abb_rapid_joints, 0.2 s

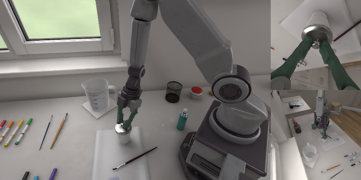R joints -9 42 132 89 19 -164, 323 123 111, 4 34 -94, -99 10 0, 19. Camera 53 392 560, 49 -63 -61, -79 -61 0
MoveAbsJ [-9.0,42.2,132.1,89.4,19.0,-163.6], vmax, fine, tool0;
g_MoveTo 18.6;

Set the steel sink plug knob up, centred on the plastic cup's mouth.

MoveAbsJ [-9.0,42.4,132.1,89.9,19.0,-164.2], vmax, fine, tool0;
g_MoveTo 44.7;
